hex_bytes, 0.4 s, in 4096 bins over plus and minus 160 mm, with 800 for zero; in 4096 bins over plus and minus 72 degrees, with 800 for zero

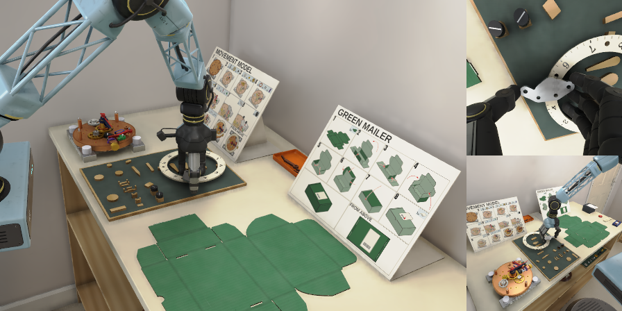R -84 760 1273, 0 100 0, -12 0 99, 81, tips 0 -53 176, 30 52 178, 0 52 178, -30 47 178. Base. Camera 804, 2 47 88, 100 -5 0

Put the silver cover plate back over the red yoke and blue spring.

80980073680080080090D800800800800800800800800800800800800800800800
